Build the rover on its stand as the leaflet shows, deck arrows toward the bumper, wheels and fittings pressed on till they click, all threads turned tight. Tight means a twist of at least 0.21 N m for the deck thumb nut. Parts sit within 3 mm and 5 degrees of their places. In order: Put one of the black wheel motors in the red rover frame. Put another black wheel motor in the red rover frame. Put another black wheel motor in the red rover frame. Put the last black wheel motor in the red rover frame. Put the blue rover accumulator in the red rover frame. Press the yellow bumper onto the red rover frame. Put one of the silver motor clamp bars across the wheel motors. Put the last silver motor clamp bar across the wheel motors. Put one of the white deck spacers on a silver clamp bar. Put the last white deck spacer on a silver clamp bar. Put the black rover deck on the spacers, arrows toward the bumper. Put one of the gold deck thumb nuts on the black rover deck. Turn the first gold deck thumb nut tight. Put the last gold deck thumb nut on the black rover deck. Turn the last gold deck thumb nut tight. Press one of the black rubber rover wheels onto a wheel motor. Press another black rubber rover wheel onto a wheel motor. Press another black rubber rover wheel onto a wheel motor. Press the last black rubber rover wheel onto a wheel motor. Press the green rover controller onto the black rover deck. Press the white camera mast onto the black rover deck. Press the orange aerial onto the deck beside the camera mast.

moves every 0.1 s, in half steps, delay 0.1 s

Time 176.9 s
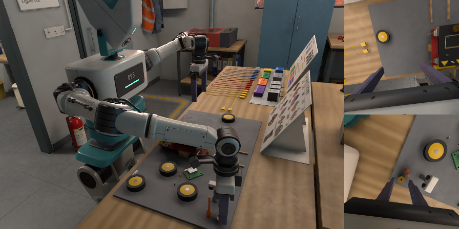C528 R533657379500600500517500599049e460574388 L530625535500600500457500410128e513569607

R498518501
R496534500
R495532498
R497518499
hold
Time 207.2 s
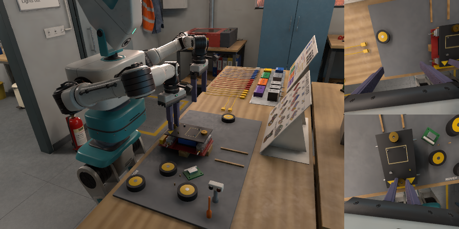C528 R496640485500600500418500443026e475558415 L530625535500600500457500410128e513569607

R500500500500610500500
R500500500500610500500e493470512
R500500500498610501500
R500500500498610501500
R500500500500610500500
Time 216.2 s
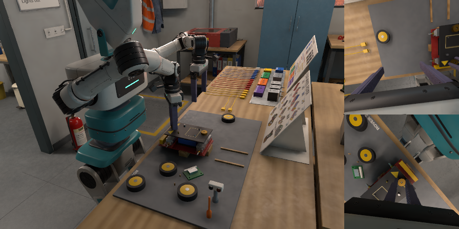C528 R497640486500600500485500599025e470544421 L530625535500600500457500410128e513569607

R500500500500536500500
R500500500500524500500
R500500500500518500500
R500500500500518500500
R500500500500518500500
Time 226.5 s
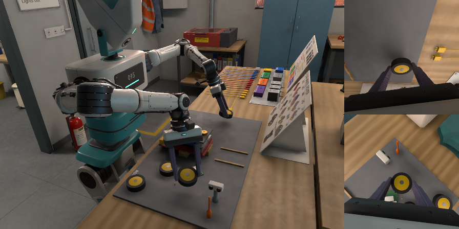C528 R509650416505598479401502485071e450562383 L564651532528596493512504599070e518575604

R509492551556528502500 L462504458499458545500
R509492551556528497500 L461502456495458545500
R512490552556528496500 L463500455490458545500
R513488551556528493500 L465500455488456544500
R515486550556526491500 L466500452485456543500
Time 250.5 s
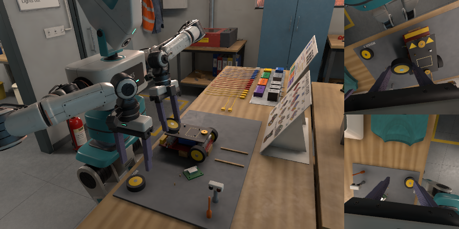C528 R468625401500600500410500543084e401568369 L496624463510599488551505586070e525546538

L510504562514450533500e520518557
L508502558510450535500
L507500556506450535500
L509500556503450534500
L510500553501450535500
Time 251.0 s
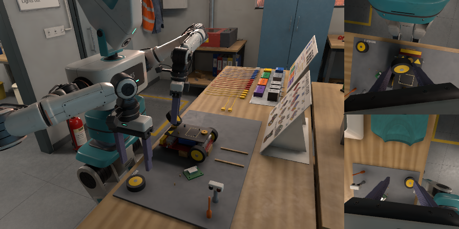C528 R468625401500600500410500543084e400568369 L499625479481598495502506600070e531554558

L509500551498450537500
L511498550492448535500
L511496550490448534500
L512496548486450531500e457546624
L515496546481450529500e440548624
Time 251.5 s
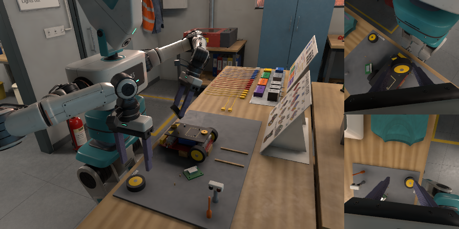C528 R468625401500600500410500543084e400568369 L502624493457586472453505588070e525567591

L519496544478450528500
L519502544478450528500
L519512540479454526500
L517522536482458522500
L513538527486468518500
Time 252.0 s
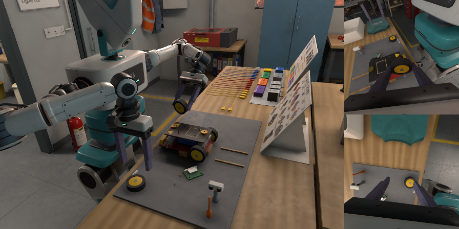C528 R468625401500600500410500543084e400568369 L506626505459565436417503556070e501581619

L509548518490480511500
L505554506495490504500
L503558501
L499560498
L498558496
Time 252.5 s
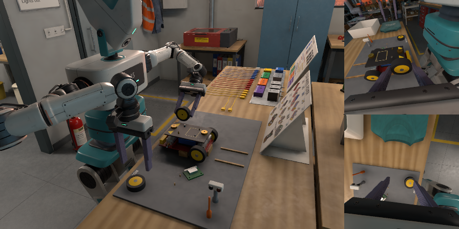C528 R468625401500600500410500543084e401568369 L508640508464557427410500544070e497584621

L499558498500498500500
L499554498
L499542498
L499528498
L500514500
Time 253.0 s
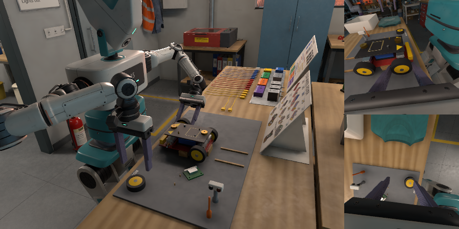C528 R468625401500600500410500543084e401568369 L508654507464557426410500544070e501585619

hold
hold
hold
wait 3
R494516512490504507510
R488536526478510515500
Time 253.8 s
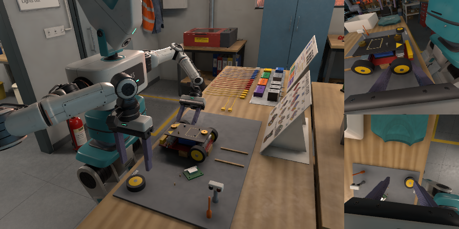C528 R467625402500600499410500544084e403567369 L508655507464557426410500544070e501585619

R485552538467514520500
R479562545463518524500
R478568551459520526500
R476568551459520526500e671488562
R481562544465516523500
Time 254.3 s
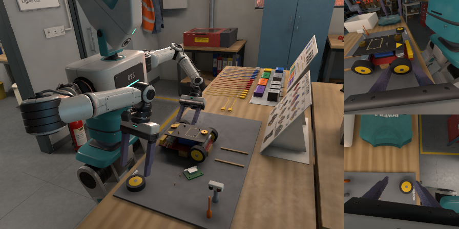C528 R462641413476592468418499557094e440561378 L508655507464558426410500544070e501585619

R485554534475512517500
R492544520486508509500
R496532506
R498516501
R500504500
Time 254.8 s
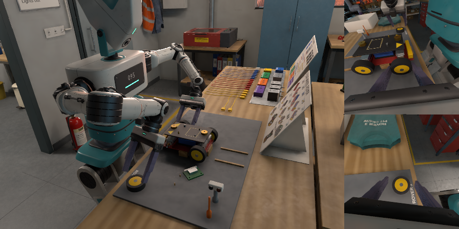C528 R459653419463582456423500564094e456567387 L508655507464557426410500544070e501585619

hold
hold
hold
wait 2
R500516500
R501532502
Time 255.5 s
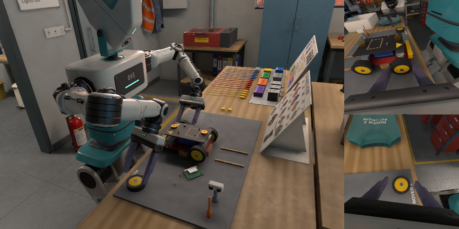C528 R459654419464582456423500564094e457567386 L508655508464557426410500544070e501585619

R499536503
R498528501
R500520500
R501512502
hold
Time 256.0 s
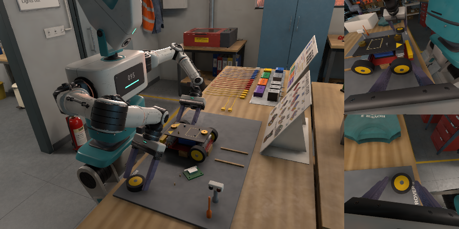C528 R459661420463582456423500564094e459572387 L508655507464557426410500544070e501585619

R500500500
R500500500500500500460
R500500500500500500460
R500500500500500500460
hold
R500500500500500500460
R500500500500500500490
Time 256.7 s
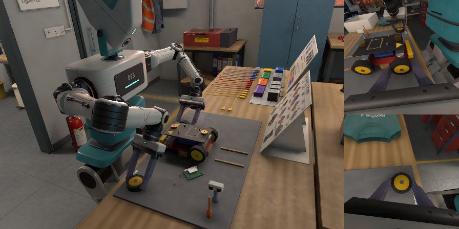C528 R459661420463582456423500564070e459572387 L508655507464557426410500544070e501585619

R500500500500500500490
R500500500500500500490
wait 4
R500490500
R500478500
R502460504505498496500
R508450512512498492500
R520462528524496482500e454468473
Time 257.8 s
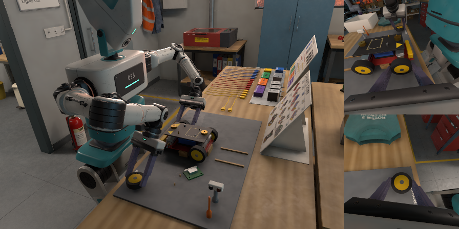C528 R460655420466584458423500563070e455567385 L508655507464557426410500544070e501585619

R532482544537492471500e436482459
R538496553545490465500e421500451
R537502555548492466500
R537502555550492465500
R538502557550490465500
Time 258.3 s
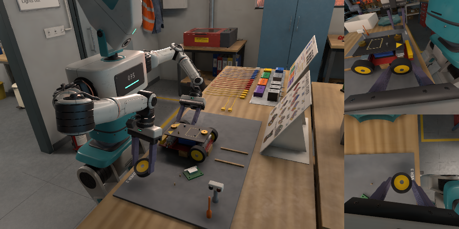C528 R469652433494600492418499557070e434568373 L508655507464557426410500544070e501586619

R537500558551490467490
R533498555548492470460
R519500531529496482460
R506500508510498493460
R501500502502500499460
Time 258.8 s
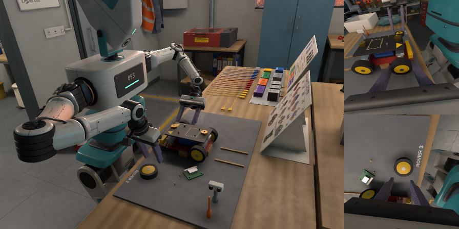C528 R476652445517594529414500551034e417577368 L508655507464557426410500544070e501586619

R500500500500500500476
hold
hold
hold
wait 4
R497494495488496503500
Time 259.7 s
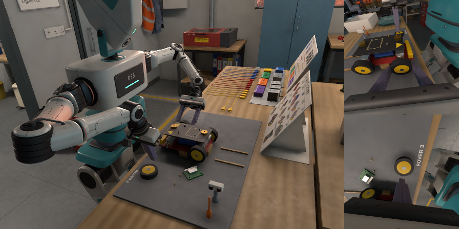C528 R476652445517594529414500551000e417577368 L508655507464557426410500544070e501586619

R493490490477492509540
R491498486465486515540
R488506484455482517540
R489508481450482520540
R488506479450482520540e620458571
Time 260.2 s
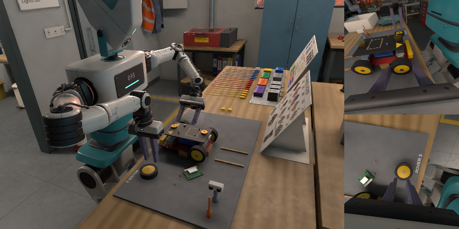C528 R474651441503600496408504539050e442569376 L508655507464557426410500544070e501586619

R488504479449482518540e612462582
R488504479449482518523
R489502481453482518500
R492500484457482516500
R494504487468488513500
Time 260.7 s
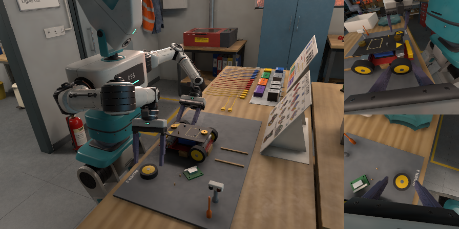C528 R471652436492587452402502521094e468563400 L508655507464557426410500544070e501586619

R497506493479492508500
R498504496
hold
hold
hold
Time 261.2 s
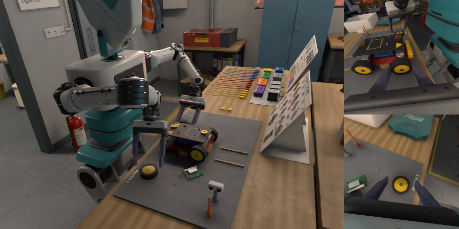C528 R470653435491582444401500517094e472564406 L508655507464557426410500544070e501586619

R500500500500500500500
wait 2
R500518500
R499534503
R499536503
R500528500
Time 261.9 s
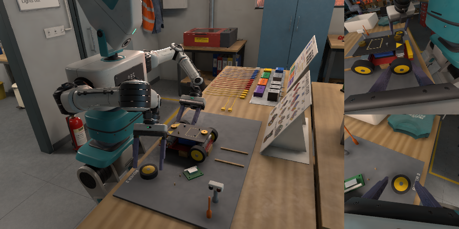C528 R470659435490582443401500517094e474568407 L508655507464557426410500544070e501586619

R500520500
R500512500
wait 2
R500500500500500500460
R500500500500500500460
R500500500500500500460
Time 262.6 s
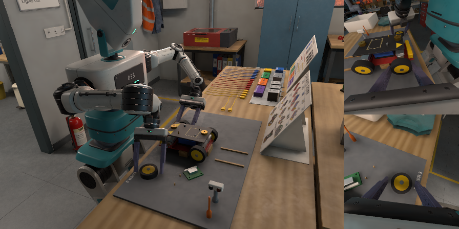C528 R470661435490582443401500517094e474570407 L508655507464557426410500544070e501586619

hold
R500500500501500502460
R500500500501500502490
R500500500500500500490
R500502500500500500490
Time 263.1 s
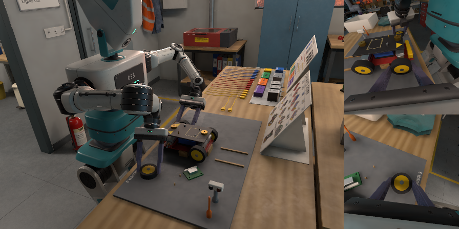C528 R470661435490582443401500517071e474570407 L508655507464557426410500544070e501586619

hold
R500500500500500500500
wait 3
R500492500
R501478502
R502460504505502497500
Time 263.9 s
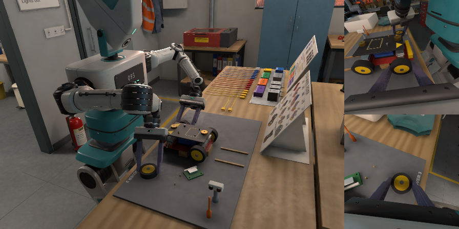C528 R470659435490582444401500517071e474569407 L508655507464557426410500544070e501586619

R503450507512502497500
R509462518531504494500
R514482529547508491500
R518496533556510487500e415504410
R519504535558510486500
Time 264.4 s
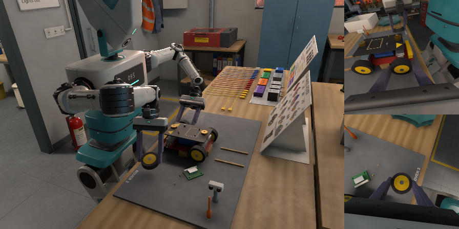C528 R473652441494596474403501523071e459564389 L508655507464557426410500544070e501586619

R520504537557510484500
R520502537557510484500
R520500537556510482500
R520500537556510482500
R520498537556510482500
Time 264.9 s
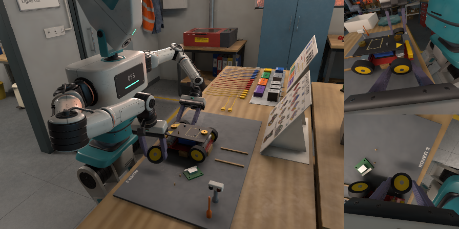C528 R479652451510596527405501532071e431577371 L508655507464557426410500544070e501586619

R521496534555510480500
R523494534554510479500e405538483
R523492534553510477500
R522500532550508479500
R519510526542508482500
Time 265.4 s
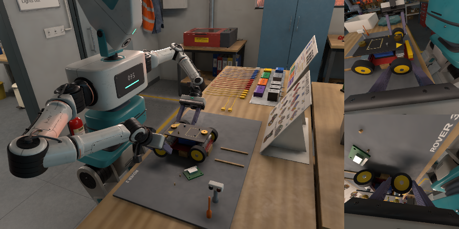C528 R484651461530567568408500540071e409589367 L508655508464557426410500544070e501586619

R515520517525506488500
R510522511
R503514507
R499504503500500500500
hold
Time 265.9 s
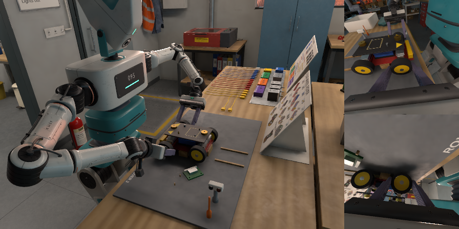C528 R487655463535558574410500543071e408594368 L508655508464557426410500544070e501586619

R500500500
hold
hold
hold
R498498501498500501500 L498500501502500499500
R496498502 L496502502504498498500
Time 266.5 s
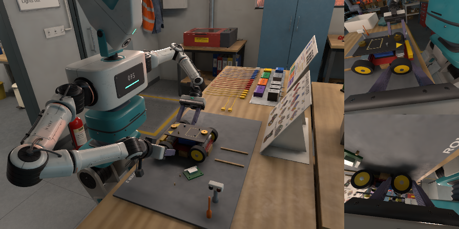C528 R487655463535558574410500543071e408594368 L508655508464558426410500544070e501586619

R497498504498502501500 L496502500
R500500504 L496500497
R503500505500500500500 L497500495
R503500507 L497500493
R503500507 L497500493
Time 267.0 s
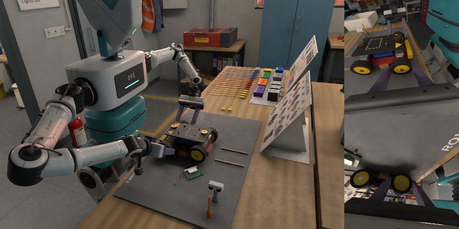C528 R486655464535559573410500543071e409594368 L507655507465559427410500543070e501586619

R503500507 L497500493
R503500507 L497500493
R503500507 L495500489
hold
hold
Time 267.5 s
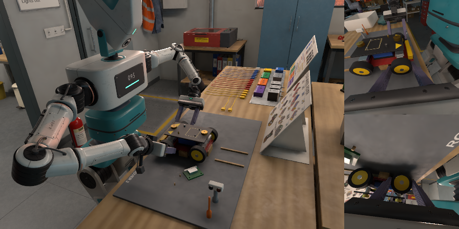C528 R488655466535559573410500544071e411594368 L506655506465559427410500543070e502586618

L497500493
hold
hold
hold
hold
R500498504 L496498497
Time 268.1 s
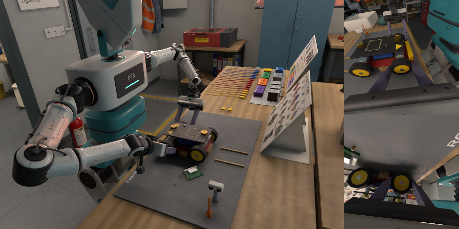C528 R488655466535559573410500544071e411594368 L506655505465559427410500543070e502586618

R503498510 L495498494
R503498512 L493500490
R505498511 L493500490
R506498513 L493500490
R507498514 L493498490
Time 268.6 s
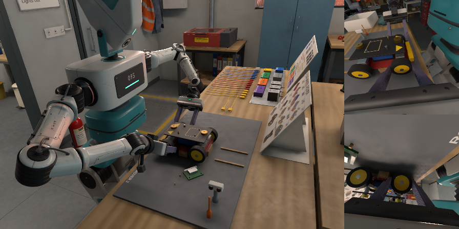C528 R488655468535559573410500543071e413594368 L505655503466559427410500543070e504586617

R509498518 L490498485
R510498522 L490498483
L490498483
hold
hold
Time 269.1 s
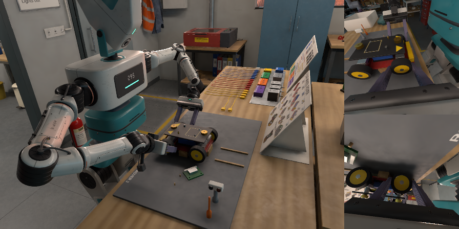C528 R488655468535560572410500544071e414594368 L505655503466560427410500543070e504586617

R507498514 L490500489
R503498507 L495500494
R501498502 L498500501
R498498496 L500500504
hold
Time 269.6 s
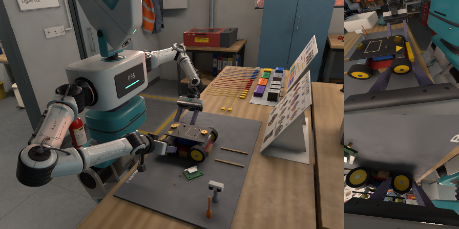C528 R488655468535559573410500543071e413594368 L505655503465558426410500543070e504586617

L501500506
hold
hold
R499498498 L500500504
R500498500500500500513 L499500503504502498514
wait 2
L501500502502500499500
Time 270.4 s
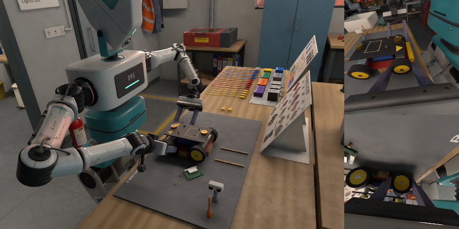C528 R488655468535559573410500543077e413594368 L504655503465559427410500543083e504586617

L502500499
R502502499
hold
hold
hold
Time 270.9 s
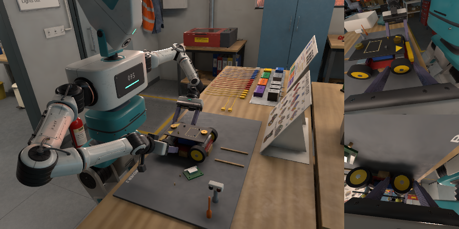C528 R488655468535559573410500543084e414594368 L505655503466559427410500543084e504586617

R494478487 L506480513
R488454475 L515458526504500498500
R492436470494494501500e473464495 L526448541516502492500
R503434470487486504474e508458498 L536448552531502485500
R523460465473474508500 L545452556543500479500
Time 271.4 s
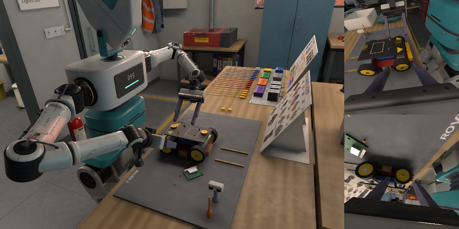C528 R487643462531563571408501539084e409587367 L510645511469569435410500544084e498584621

R534490459463462511500 L549454556551500476500
R541502456459458511500 L552454557552500475500
R544506453455458508500 L552454557552500475500
R543508451453460503500 L549454556551500476500
R545508450453460500500 L546454554549500477500e548460457
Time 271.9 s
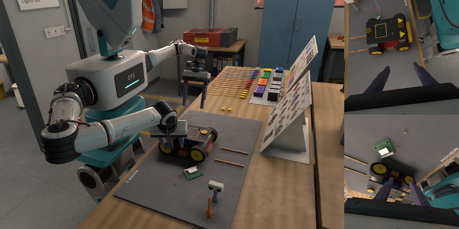C528 R498642450502588547400501501058e437579373 L523632527488596475410500543084e507577614

R547506449454460496500 L539460544540500481500e537462462
R548506448455460493500 L529470533529500486500e526470470
R549510450457460489500 L517482521518500491500
R547520455462462489500 L509492509511500495500
R535540468472472491500 L504498503
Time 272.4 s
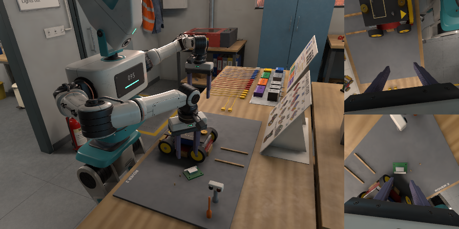C528 R511645436497600508407501463058e455571384 L530625535500600499410500543084e513571607

R521554479481484493500e520508515
R509550491e510510506
R502536499
R500518500
hold
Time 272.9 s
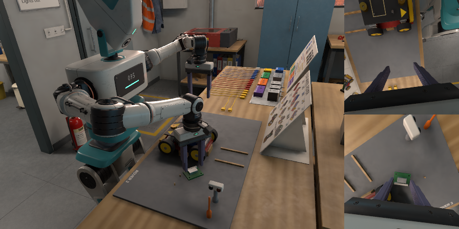C528 R514656434500600500410500456058e458574386 L530625535500600500410500543084e514571607

R500500500
hold
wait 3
R498518501
R498534501
R498530501
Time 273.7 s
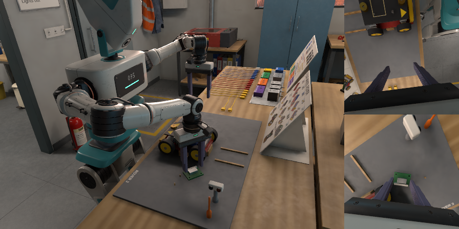C528 R514659434500600500410500457058e458576386 L530625535500600500410500543084e514571607

R500516500
hold
hold
R500500500500500500460
R500500500500500500460
R500500500500500500460
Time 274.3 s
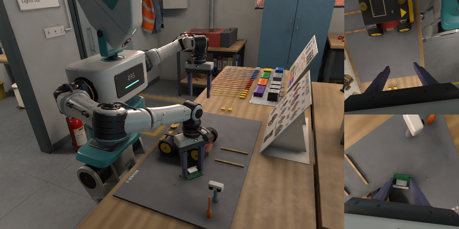C528 R514662434500600500410500457058e458577386 L530625535500600500410500543084e514571607

R501500502500500500460
R498500501500500500465
hold
R500500500
hold
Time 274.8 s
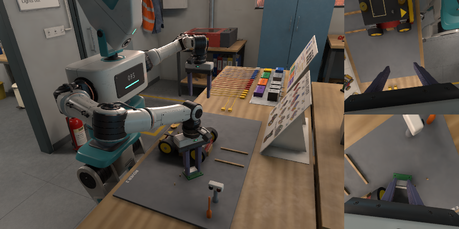C528 R514662434500600500410500457035e458577386 L530625535500600500410500543084e514571607

hold
R500490500
R500478500
R500458500
R501440502
R501420511500496500500
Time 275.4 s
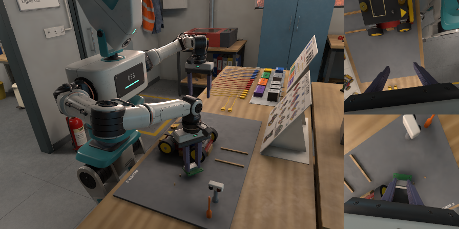C528 R514653434500600500410500457035e457573386 L530625535500600500410500543084e514571607

R502406528500488500500
R504414560498472501500
R508434591498456501500e544462554
R510450610500448500500e552468568
R510460615501448502500
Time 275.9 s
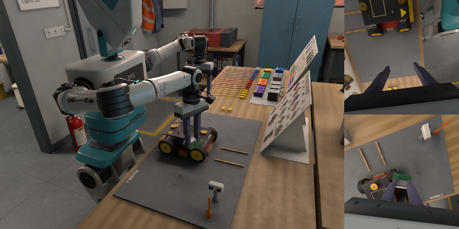C528 R515633453500600499427500431035e465562397 L530625535500600500410500543084e514571607

R510468608500450500500
R508478596502456499500
R506504568502468499500
R504530540502482499500
R502538519502492499500
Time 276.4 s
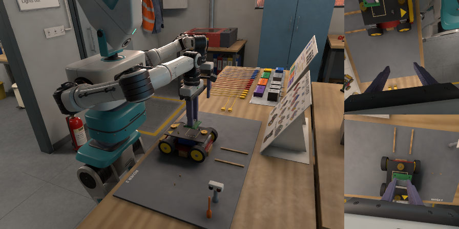C528 R517631475500600500455500411035e475562413 L530625535500600500410500543084e514571607

R503532505 L500500500
R500518500
R500506500500500500500
hold
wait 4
R497504499
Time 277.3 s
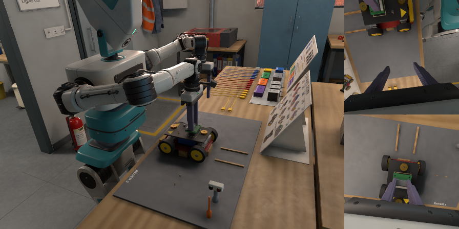C528 R517635476500600500456500410035e476565413 L530625535500600500410500543084e513571607

R496508497501500502500
R499508498
R500508500
R500508500
R500508500
